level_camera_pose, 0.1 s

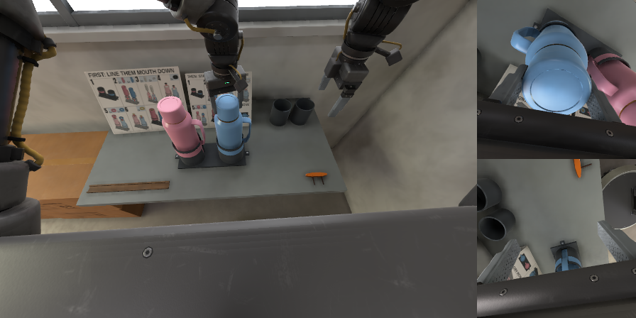R 274 332 402, 0 100 0, -1 0 -100, 110. L -38 382 422, 0 100 0, -95 0 -32, 77. Base. Camera 694, 0 87 49, 100 0 0
R568583350500600500499500400110 L491596355500600500405500468077 B500500500

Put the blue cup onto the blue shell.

R568583351 L491596355500600500402500519071
